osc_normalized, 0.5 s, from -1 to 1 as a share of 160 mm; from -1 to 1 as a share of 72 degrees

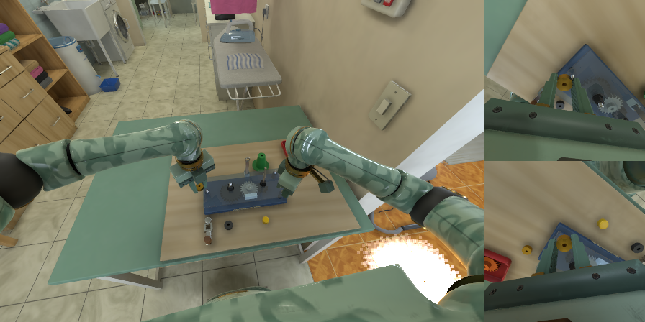R 381 -207 107, 1 0 -100, -68 73 -1, 24. L 445 67 109, -2 1 -100, 47 -88 -2, 24. Base. Head -10 51. Camera 129 -14 602, 62 -11 -78, -18 -98 0

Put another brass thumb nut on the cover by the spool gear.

[0.093, 0.034, -0.049, -0.002, 0.004, 0.258, 1.00, 0.014, -0.099, -0.054, 0.003, -0.002, 0.261, 1.00, 0.000, 0.000, 0.000, 0.000, 0.000]
